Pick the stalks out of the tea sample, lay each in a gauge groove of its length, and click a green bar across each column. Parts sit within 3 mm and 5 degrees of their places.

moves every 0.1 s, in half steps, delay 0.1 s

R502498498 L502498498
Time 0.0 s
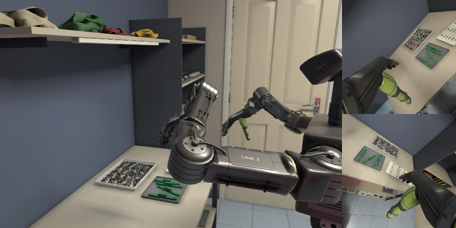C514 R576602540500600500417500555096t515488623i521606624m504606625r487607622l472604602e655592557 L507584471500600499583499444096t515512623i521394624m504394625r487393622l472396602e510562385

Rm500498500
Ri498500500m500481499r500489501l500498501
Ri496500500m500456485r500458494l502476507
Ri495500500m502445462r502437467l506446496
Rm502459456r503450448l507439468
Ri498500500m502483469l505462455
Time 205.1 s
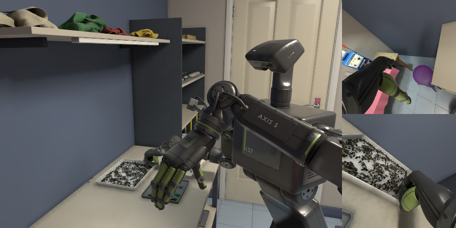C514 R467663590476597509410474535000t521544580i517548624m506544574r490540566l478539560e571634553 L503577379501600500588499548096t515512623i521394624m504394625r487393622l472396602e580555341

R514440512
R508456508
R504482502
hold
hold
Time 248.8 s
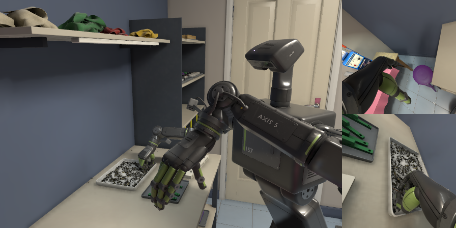C514 R466668592500600500429500430000t517536607i518558608m507543574r490540566l479539560e545610574 L503577378501600500588499548096t515512623i521394624m504394625r487393622l472396602e580555341

Rt500502500i501495500
Rt500502500
Rt500502500i501495500
Rt500499500i500495500
hold
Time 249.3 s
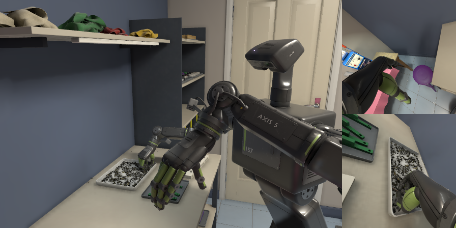C514 R466668592500600500429500430000t517538607i519554608m507543574r490540566l479539560e544610574 L503577378501600500588499548096t515512623i521394624m504394625r487393622l472396602e580554341

R506498502i500495499
R506488502t500501499i500499499
R504468502t501504498i501497498m500500499r500500499l500500499
R502454500t501506498i501497498m500500497r500500497l500500497
R504464498
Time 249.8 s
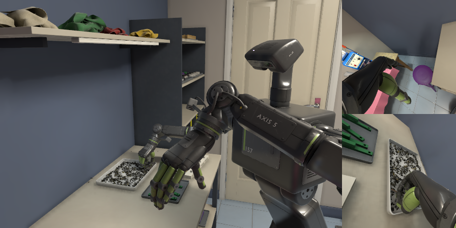C514 R466664592500600500429500430000t517537607i519551608m507544574r490540566l479539559e546609575 L503577379501600500588499548096t515512623i521394624m504394625r487393622l472396602e580555341

Rm500500497r500500497l501500497
Rm500500497r500500497l501501498
Rm500500497l501501498
Ri500496497m500500497r500500497l500501498
hold
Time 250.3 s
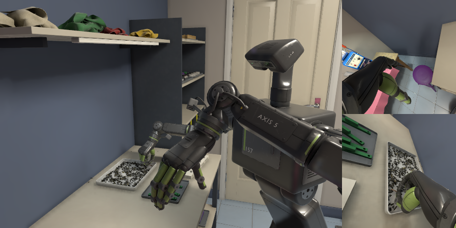C514 R467661592500600500429500429000t517537607i519552608m507544568r490540561l479540554e546608576 L503577379501600500588499548096t515512623i521394624m504394625r487393622l472396602e580555341

Rm500500497r500501498l500501498
hold
hold
Ri501496498m500501500r500501499
hold
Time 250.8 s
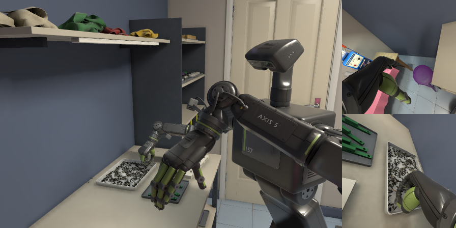C514 R467661592500600500429500429000t517537607i519551608m507544565r490541559l479541553e546608576 L503577378501600500588499548096t515512623i521394624m504394625r487393622l472396602e580555341

hold
hold
hold
hold
R512484502500510502500
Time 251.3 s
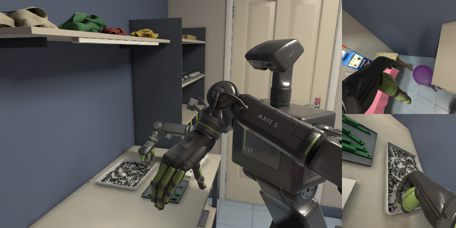C514 R467661592500600500429500429000t517537607i520551608m507545566r490542558l479541553e546608576 L503577378501600500588499548096t515512623i521394624m504394625r487393622l472396602e580555341

R524472503498520502500
R538468505498528500500
R544470507500534500500e570506504
R546478509500536500500
R546488507500536500500
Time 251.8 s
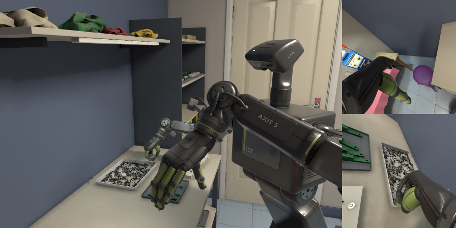C514 R475655593500600500415500448000t517537607i520551608m507545566r490542558l479541553e559610577 L503577378501600500588499548096t515512623i521394624m504394625r487393622l472396602e580555341

R546494507500538500500
R546498507500538500500
R546498507500536500500
R546498507500536500500
R546496507500536500500
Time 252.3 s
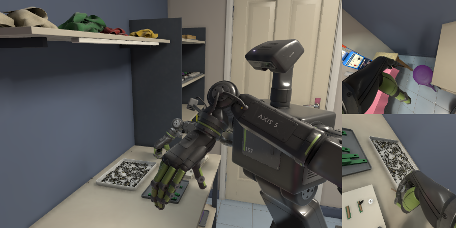C514 R487654596499600500402500480000t517537607i520551608m507545566r490542558l479541553e576614573 L503577379501600500588499548096t515512623i521394624m504394625r487393622l472396602e580555341

R546498507500536500500
R544498507500536500500
R544498507500536500500
R546498507500536500500
R546498507500536500500
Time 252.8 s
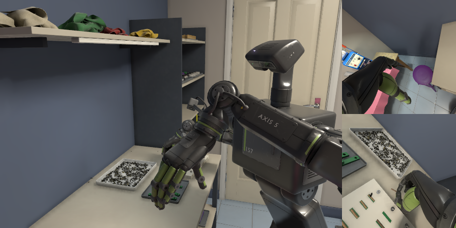C514 R500654598499600500402499518000t517537608i520551608m507545566r490542558l479541553e592617564 L503577379501600500588499548096t515512623i521394624m504394625r487393622l472396602e580555341

R544500507500536500500
R544502507500536500500
R542512505500536500500
R540522505500534498500
R530530503500524498500
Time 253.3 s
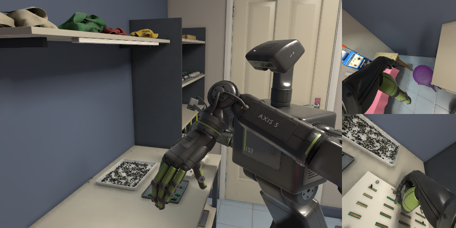C514 R512657600500600500414499550000t517537608i520551608m507545566r490542558l479541553e599622554 L503577379501600500588499548096t515512623i521394624m504394625r487393622l472396602e580555341

R516530500500512500500
R506518500500504500500
hold
hold
hold
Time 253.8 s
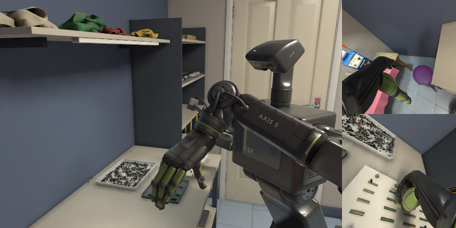C514 R514661600500600500416500555000t517537608i520551608m507545566r490542558l479541553e600624551 L503577379501600500588499548096t515512623i521394624m504394625r487393622l472396602e580555341

hold
R502500498500498500500
R502502500500494500500
R502504500500492500500
R500504500500492500500
R502504500500492500500
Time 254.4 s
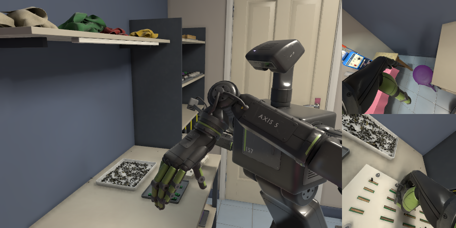C514 R514662601500600500415500552000t517537608i520551608m507545566r490542558l479541553e600623552 L503577379501600500588499548096t515512623i521394624m504394625r487393622l472396602e580555341

R502504500500494500500
R502506498500496500500
R500510498
R500508496
R498504494
